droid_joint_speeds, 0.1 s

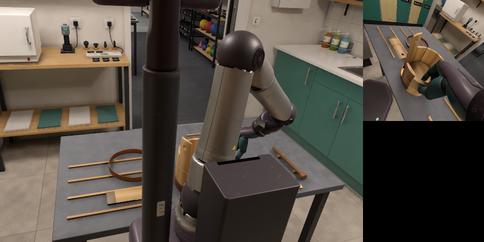R joints 50 14 -14 114 40 76 -113, 288 -200 162, -12 20 -97, 82 57 1, 1, tips 15 34 125, 16 57 126, 7 44 65, -10 42 58, -22 41 53. Torso joints 670. Base. Camera -422 251 729, 83 -30 -47, -31 -95 7

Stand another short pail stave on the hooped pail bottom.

[-0.10, -0.03, 0.06, -0.04, 0.04, -0.04, 0.15, 1.00, 0.000, 0.000, 0.000, 0.000, 0.000, 0.000, 0.000, 0.000, 0.000, 0.000, 0.000, 0.000, 0.000, 0.000, 0.000, 0.000, 0.000, 0.000, 0.00]
